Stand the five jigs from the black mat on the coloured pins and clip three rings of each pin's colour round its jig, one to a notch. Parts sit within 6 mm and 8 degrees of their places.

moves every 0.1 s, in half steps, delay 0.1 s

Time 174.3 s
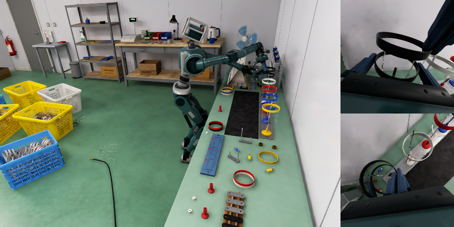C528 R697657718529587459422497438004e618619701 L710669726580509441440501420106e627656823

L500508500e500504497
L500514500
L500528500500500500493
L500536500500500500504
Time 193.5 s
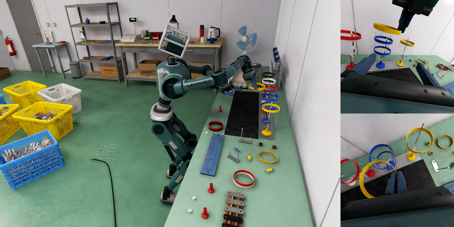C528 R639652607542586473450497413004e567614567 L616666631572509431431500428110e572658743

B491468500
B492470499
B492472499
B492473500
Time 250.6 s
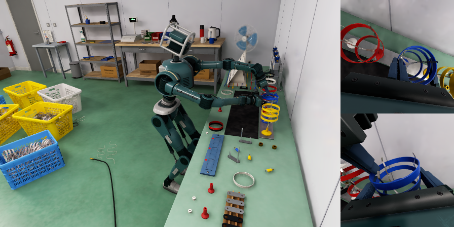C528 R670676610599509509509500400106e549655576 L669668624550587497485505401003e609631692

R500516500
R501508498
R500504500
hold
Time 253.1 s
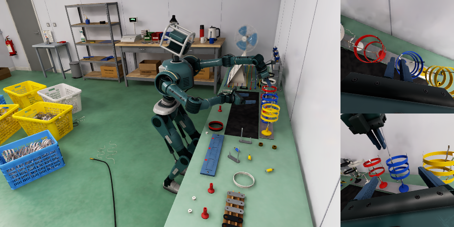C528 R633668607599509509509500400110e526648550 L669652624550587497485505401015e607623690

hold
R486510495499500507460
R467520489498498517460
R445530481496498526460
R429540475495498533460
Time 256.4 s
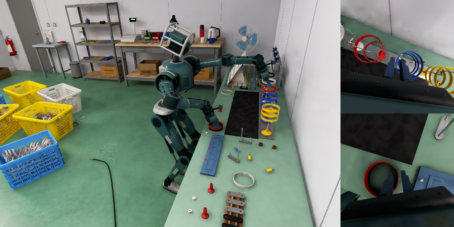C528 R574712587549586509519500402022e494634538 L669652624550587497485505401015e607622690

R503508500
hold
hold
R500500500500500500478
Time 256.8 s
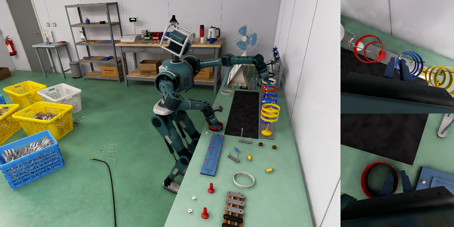C528 R574715587549586509518500402022e496635538 L669652624550587497485505401015e607622690

hold
hold
hold
hold
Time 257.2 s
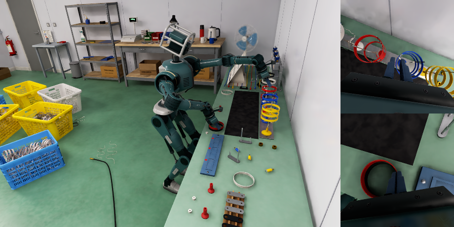C528 R574715587549586509518500402002e496635538 L669652624550587497485505401015e607622690

hold
R500486500 L494502495498506496540
R500466500 L482506490492510491540
R500438500e484466500 L471510485486518485540
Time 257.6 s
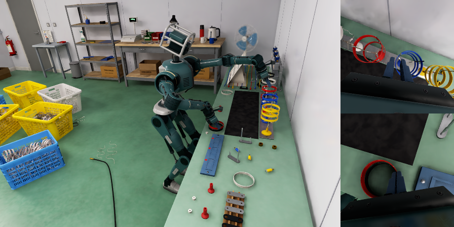C528 R574713587549586509518500402002e496635538 L668652623552585495482505402021e607622691

R500418500e479456500 L462510483483522483540
R501400498e475452502 L456512480483526480540
R501390498e475458504 L455512479483526480540
R503384500500502500500e475456504 L455512476483526480540
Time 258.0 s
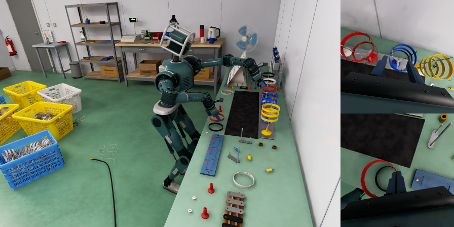C528 R575695587550586509518500402002e491627538 L661654620560576477467497406057e611626703

R503382500e478456507 L455510476482526479540
R503384500 L455510479480526480539
R503384500502502501500 L455510479480526480500
R503384500 L452510479483526480500
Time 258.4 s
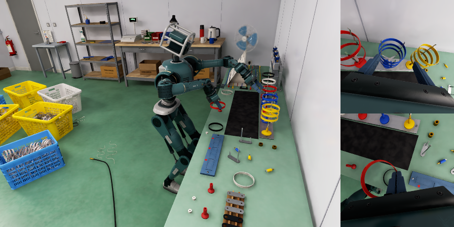C528 R575670587550586509517500402002e486618539 L651656615565562456449491414093e613631712

R504384498500502500500e495458512 L452510479483526480500
R507390498500504500500e505456515 L452510479482526479500
R513398498500506500500e512456516 L452512479482526479500
R528422493500514500500 L452512479482526479500
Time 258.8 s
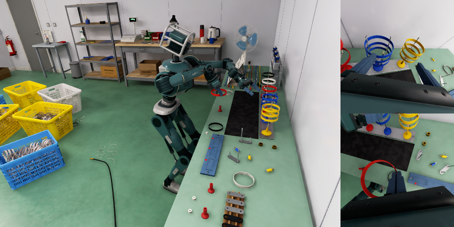C528 R576647586550586508515501401002e486610542 L641658611563545437433491426110e613638719

R543448487500522500500 L452512479480526480500
R559474485500532500500 L451518481480528480500
R570490481498538499500 L451518481483526480500
R575498478498540499500e563466531 L448520481482526479500
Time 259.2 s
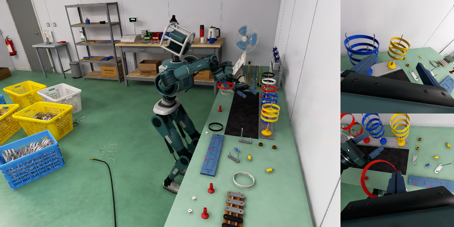C528 R586637584550587499497501400002e493602546 L631662606555527421419493442110e612647724

R574500477500540500500e563468534 L452518482482524479500
R572506478500540500500e566476537 L461516487485520484500
R571516480500540500500e569484537 L471510491489514488500
R572528478498540499500e570492538 L486508495495508493500
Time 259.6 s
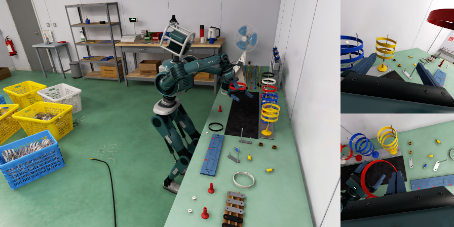C528 R601638579547587485469500405002e507596552 L622665603544511411410499456110e610658726

R572538478498540499500
R572548478498540499500
R569552478500538500500
R557546484500532500500
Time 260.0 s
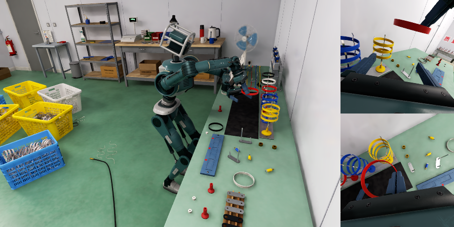C528 R616646574541587471443500418002e523596561 L621666603542509410409500458110e609661726

R540532490498524499500
R521516494 L498498499
hold
hold
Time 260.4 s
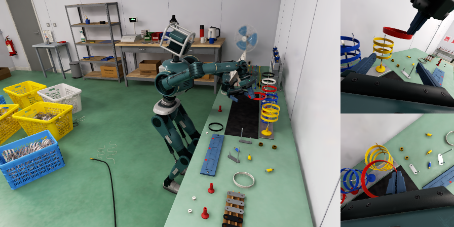C528 R624652572536587465432499427002e533599567 L621666603542509410409500458110e609661726

hold
B500501501
B500503509
B500508524
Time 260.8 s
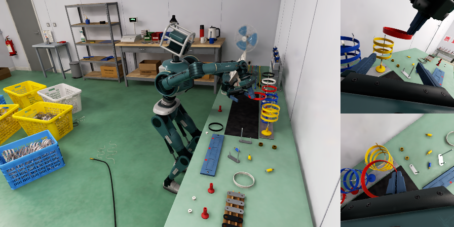C528 R624652573536587466432500427002e533600567 L621666603542509410409500458110e609661726

B499514541
B499519555
R502500504500502500500 B499522565
B499523570
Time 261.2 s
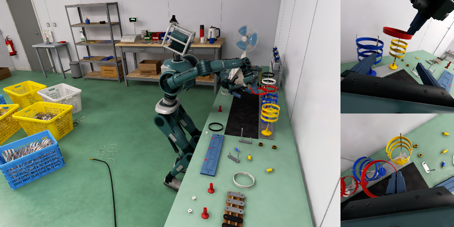C528 R638652595541587471442500419002e546600575 L631666625553509416416500446110e604661742

B498524570
B498522565
B499520557
B500515544
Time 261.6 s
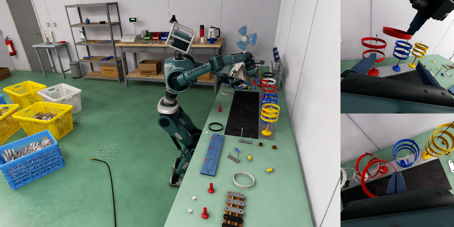C528 R653652633545587479458500409002e568600596 L641666661569509428428500431110e592661771

B500509528
B500503512
L500500497500500500500
hold
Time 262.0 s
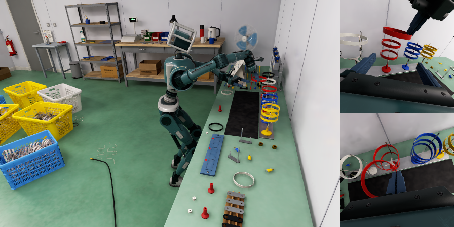C528 R657652647547587482465500407002e576600607 L643666674574509433433500426110e584661783

hold
hold
R512502492 L515502492
R531504482500498500500 L534504482
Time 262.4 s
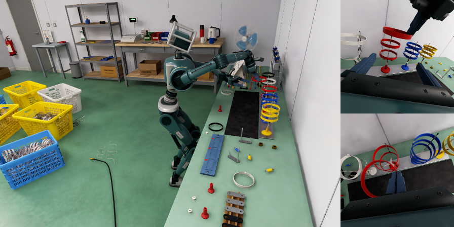C528 R657652646547587482464500407002e576600606 L643666673573509433432500426110e584661783

R553506470502494501500 L559506472500502500500
R567508463502494501500 L574508467
R567510463503494500500 L584508462e526494443
R555510471501494498500 L582510461500502500500e527490436
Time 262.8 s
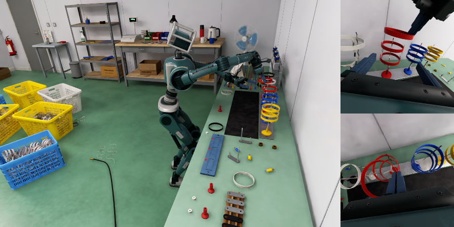C528 R667653641547587484467500406002e579604608 L654667668573509432432500427110e588661775

R538508478 L579508458
R525510487500498500500 L575506454
R512512495 L569504449
R504512498 L563502446
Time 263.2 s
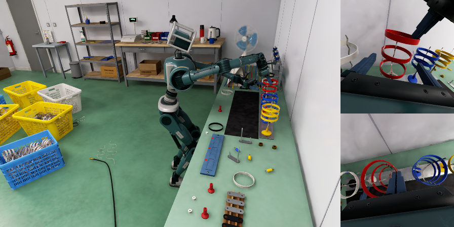C528 R676655636547587486470501405002e582609611 L673668658572509431431500428110e593660761

R500508500 L555500450
R500506500 L548500454
L536502465
L524502476
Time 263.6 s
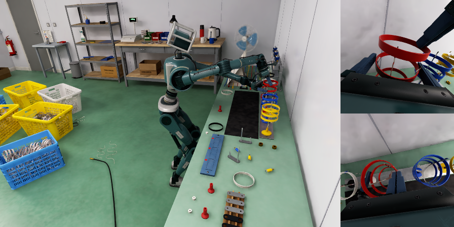C528 R676657636547587486470501405002e583611611 L684669648572509431431500428110e595658744

L512500489
hold
hold
L500500500500500500490
hold
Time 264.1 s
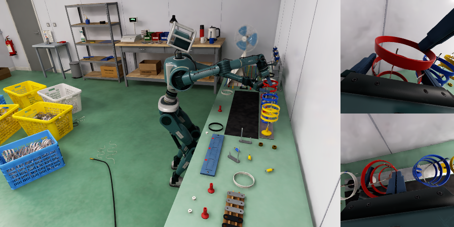C528 R676657636547587486470501405002e583611611 L686669646572509431431500427110e594658737

hold
hold
L500502500
L500508500500500500492
L499518502
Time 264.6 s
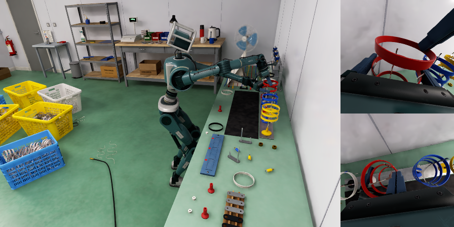C528 R676657635547587486470501405002e583611611 L686669646572509431431500428107e594658737

L499522502
L500522500
hold
hold
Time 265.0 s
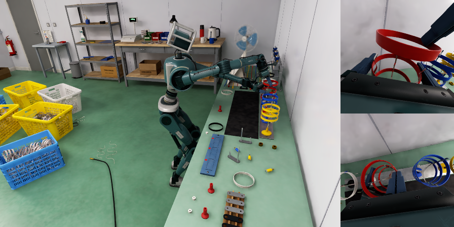C528 R676657635547587486470501405002e583611611 L686672646572509431431500427107e593661737

L500500500
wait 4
L501500498
hold
hold
L500500500
